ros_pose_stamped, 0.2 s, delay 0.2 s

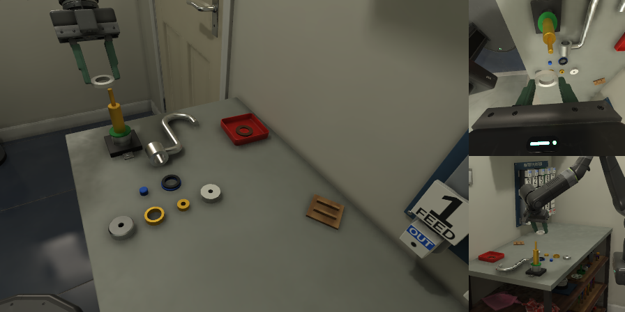R 537 30 215, -15 -48 -86, 96 -29 0, 45. Base. Camera 324 -521 481, 58 48 -66, 68 -73 7
pose: {position: {x: 0.5369, y: 0.0305, z: 0.2149}, orientation: {x: 0.775, y: 0.575, z: -0.211, w: 0.156}}
gripper: {position: 0.0451}
base: {forward: 0.0000, left: 0.0000, turn_left: 0.000}

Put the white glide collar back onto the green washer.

pose: {position: {x: 0.5590, y: 0.0608, z: 0.1635}, orientation: {x: 0.775, y: 0.576, z: -0.209, w: 0.155}}
gripper: {position: 0.0412}
base: {forward: 0.0000, left: 0.0001, turn_left: 0.000}
